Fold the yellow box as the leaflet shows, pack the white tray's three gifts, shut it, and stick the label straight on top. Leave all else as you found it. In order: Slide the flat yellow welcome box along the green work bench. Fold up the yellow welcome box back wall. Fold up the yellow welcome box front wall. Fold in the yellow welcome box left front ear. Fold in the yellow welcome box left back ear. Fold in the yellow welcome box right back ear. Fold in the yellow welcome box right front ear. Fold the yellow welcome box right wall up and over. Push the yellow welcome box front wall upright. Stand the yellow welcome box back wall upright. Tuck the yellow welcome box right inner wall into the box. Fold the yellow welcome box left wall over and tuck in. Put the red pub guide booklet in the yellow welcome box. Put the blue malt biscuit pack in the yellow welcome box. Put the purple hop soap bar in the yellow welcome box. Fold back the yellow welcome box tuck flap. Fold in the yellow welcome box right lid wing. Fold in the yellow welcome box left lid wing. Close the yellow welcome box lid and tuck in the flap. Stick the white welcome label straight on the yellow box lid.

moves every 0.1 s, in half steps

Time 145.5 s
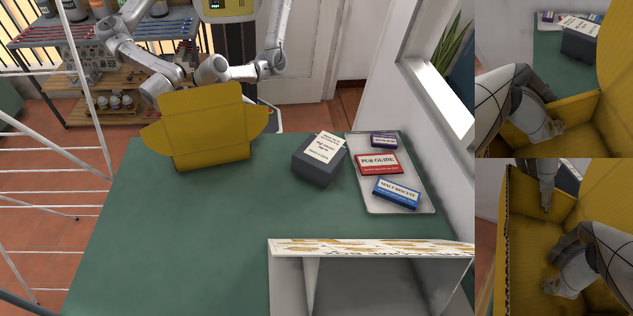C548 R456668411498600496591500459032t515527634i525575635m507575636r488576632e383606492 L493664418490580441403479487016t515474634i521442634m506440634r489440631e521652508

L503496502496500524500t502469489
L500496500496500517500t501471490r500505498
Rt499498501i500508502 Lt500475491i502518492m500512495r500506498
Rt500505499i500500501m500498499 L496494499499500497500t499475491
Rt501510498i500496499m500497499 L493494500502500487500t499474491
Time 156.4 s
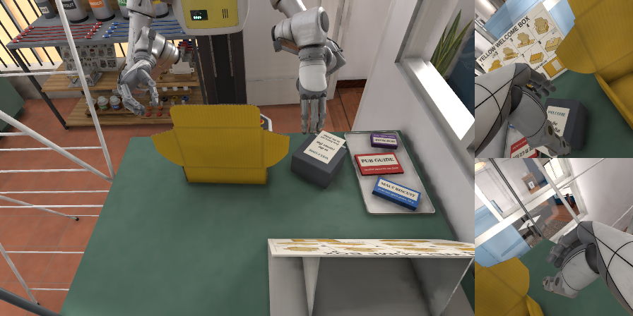C548 R424623412550547427417499444025t515530634i525571635m507571635r488572632e375663504 L535631399500600492500508600092t510503634i525395636m506395636r488395631e571639487

L601504488504500501500
L601504488504500501500
L601506485506498499500
L599512484506498499500
L594520485
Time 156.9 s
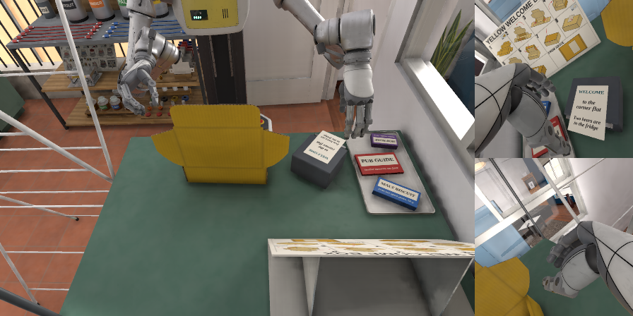C548 R424623412550547427417499444025t515530634i525571635m507571635r488572632e375663504 L565634395499600498500502600092t510503634i525395636m506395636r488395631e582633492

L587530485501500498500
L579540485
L573550484
L569554483
L558548486
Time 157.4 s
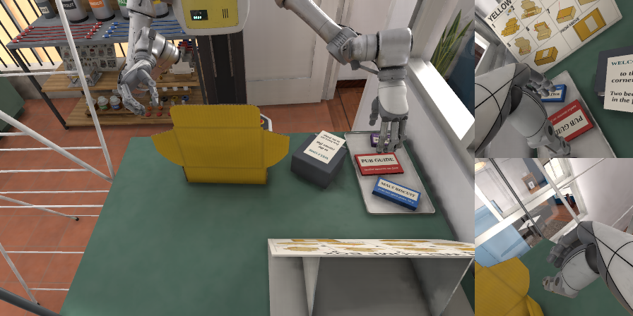C548 R424623412550547427417499444025t515530634i525571635m507571635r488572632e375663504 L586646390499600499500501600092t510503634i525395636m506395636r488395631e586632495

L545538489
L527522496
L507506500
hold
hold
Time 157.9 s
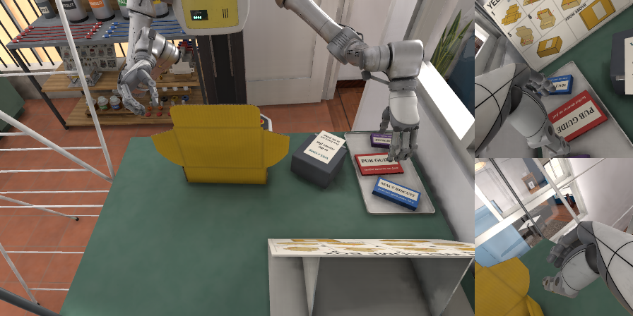C548 R424623412550547427417499444025t515530634i525571635m507571635r488572632e375663504 L593651389500600499500501600092t510503634i525395636m506395636r488395631e586632496

L499498502500500500500
L499498502
L498508499i500499500m500499500r500499500
L496526495500498500500
L496542492
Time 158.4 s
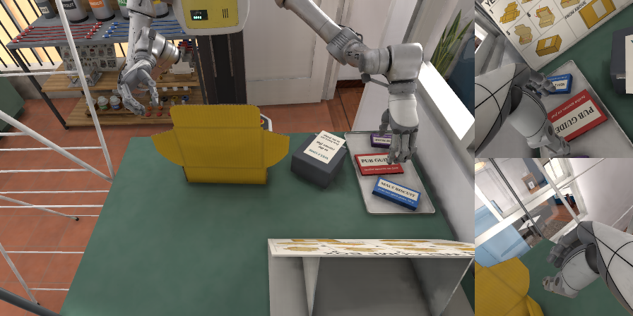C548 R424623412550547427417499444025t515530634i525571635m507571635r488572632e375663504 L593654388499600499499501600092t510503634i525394636m506395636r488394631e586633496

L497552491
L496550492
L497542498
L499530502498498499500
L499524502
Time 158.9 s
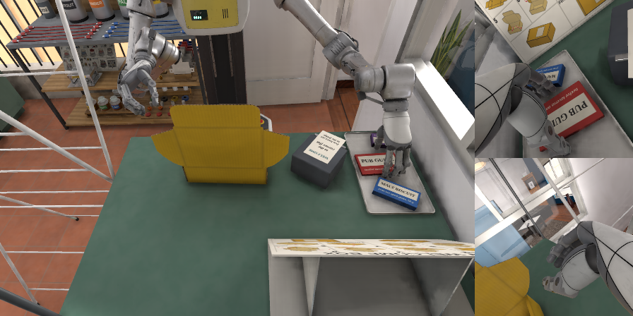C548 R424623412550547427417499444025t515530634i525571635m507571635r488572632e375663504 L593667386500600499498501600092t510503634i525394636m506395636r488394631e583637496

L496516502
hold
hold
Lm501500500
hold
Lt501497500i500502499m501503500r500504500
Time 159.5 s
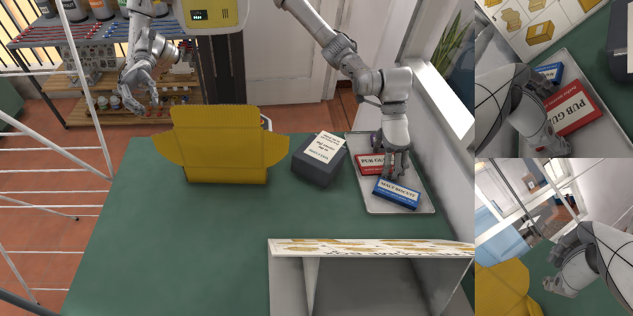C548 R424623412550547427417499444025t515530634i525571635m507571635r488572632e375663504 L593668386500600498498502600093t510503634i525394636m506395635r488394631e582638496

Lt501495500i500503499m500505500r500505500
Li500503499m500506500r500505500
Lt501493500i500505500r500505500
Lt501493501i500507501m500506501r500505500
Lt501493501i500507501m500506501r500505500
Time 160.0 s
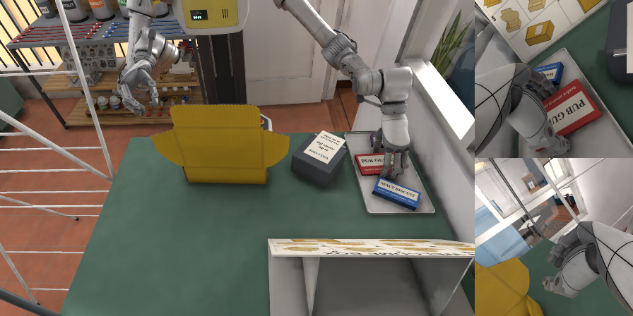C548 R424623412550547427417499444025t515530634i525571635m507571635r488572632e375663504 L593668386500600499498501600081t511499634i525403636m506400635r488403631e582638496

Lt501493500i500505500r500505500
Li500499500m500505500r500505500
L501504503t500499500m500505500r500505500
Lr501500500
Lm500505500
Li500499499m500505500
Lt500495501i500501500m500501500r500501500
Lt501488501i500504500m500502500
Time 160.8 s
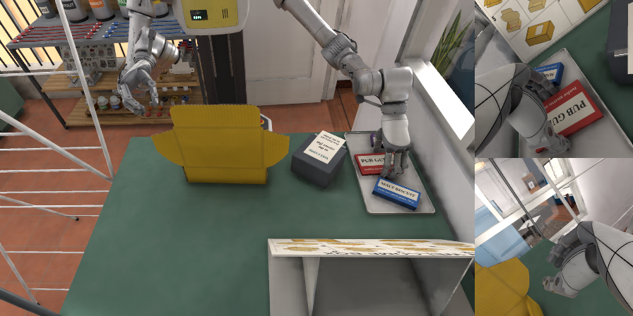C548 R424623412550547427417499444025t515530634i525571635m507571635r488572632e375663504 L593668386500600499498501600078t511498634i525403635m506404635r489405631e582638496

Lt501481500i500508501m500504500r499503500
Lt501480500i500508501m500506500
Lt501480499i499508500
Lt501481500m500507500r500504500
Lt501481500
Lt501481499
Lt501481499
Lt501481499
L498498503t500481500
L498486503t500481500
L499458504t500481499
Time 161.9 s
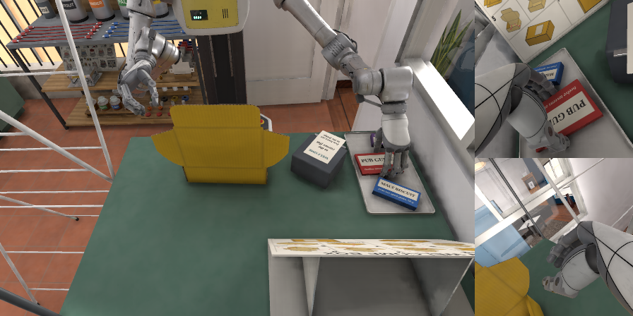C548 R424623412550547427417499444025t515530634i525571635m507571635r488572632e375663504 L593668386500600499498501600075t511496634i524404636m506404635r488406631e582638496

L499418509t500481499i500508500
L496392514t500482499r500503500
L490386515t500482500m500508499
L466402516500502500500t500482500
L434428516497504501500t500482500r501500500
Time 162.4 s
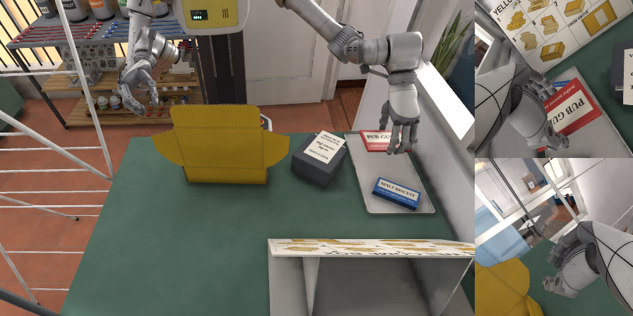C548 R424623412550547427417499444025t515530634i525571635m507571635r488572632e375663504 L590644389500600498498502600075t511495634i525404635m507404636r489409631e586630494

L407456517496504502500t500482499i499509500
L394482516496504502500t499482499
L389496515496506499500t499482499
L387500514496506499500t499482500
L387498514494506501500t499482500
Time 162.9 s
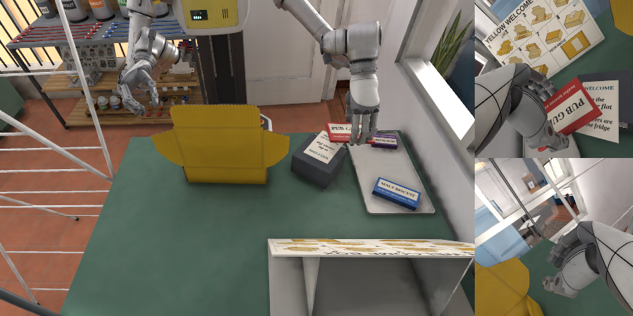C548 R424623412550547427417499444025t515530634i525571635m507571635r488572632e375663504 L563639392500600493502507600075t511495634i525404635m507404636r489409631e580637493

L387498514496506502500t499482500
L389500515496504502500t499482499
L389500515494504501500t499482499r499500500
L389500515494506501500t499482499
L389500512494506501500t499482499
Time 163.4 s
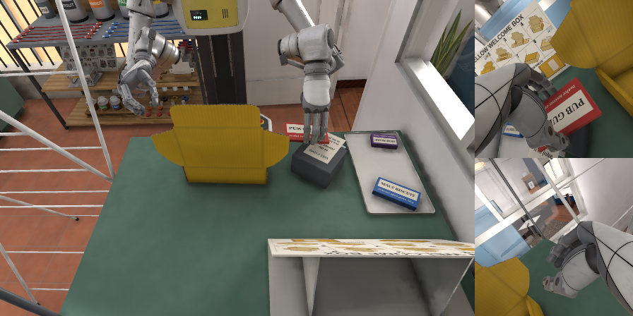C548 R424623412550547427417499444025t515530634i525571635m507571635r488572632e375663504 L534639394499599488507512599075t511495634i525404635m507404636r489409631e569643489

L391502512t499482500
L391504512497502501500t499482500
L391504509t499482499
L391506509t499482499
L389506508t499482499r501500500
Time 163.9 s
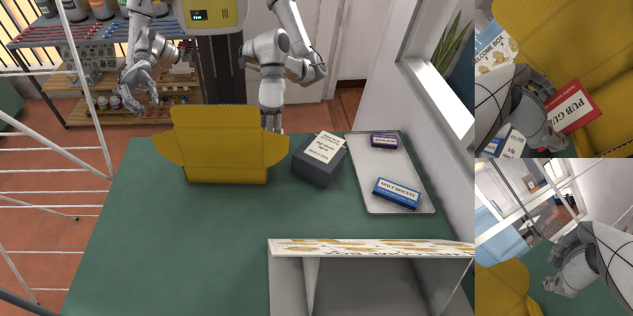C548 R424623412550547427417499444025t515530634i525571635m507571635r488572632e375663504 L505641396499599486508514599075t511495634i525404635m507404636r488409631e553647483

L391506509t499482499
L398506509497500501500t499482499
L411506508t499482499
L438502507t499482500
L472500503t499482500
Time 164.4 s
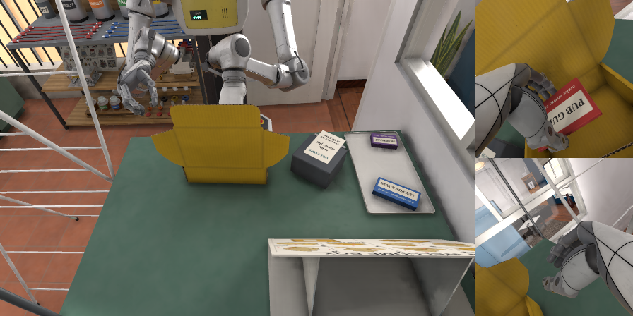C548 R423623412550547427417499444025t515530634i525571635m507571635r488572632e375663504 L480643397499599485508515599075t511495634i525404635m507404636r489409631e536648478

Lt499482499
L503498502t499482499i500509500
Lt498482499
L500508500503500499500t498482499
L499526497507500500500t498482499
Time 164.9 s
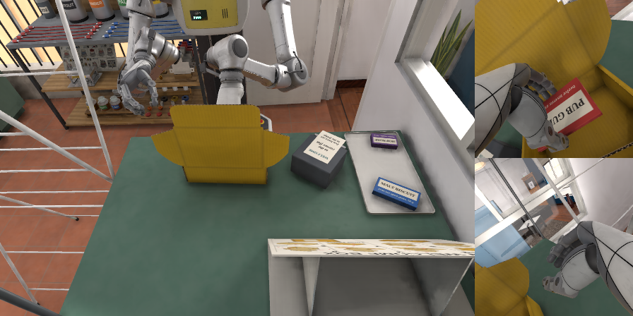C548 R424623412550547427417499444025t515530634i525571635m507571635r488572632e375663504 L480644397499599486508514599075t511495634i525404635m507404636r489409631e536648478

L499548494513500499500t498482499
L501564491518500498500t498482499r499500501
L501568491517500499500t498482499
L501562496510500499500t498482499
L500552500t498482499
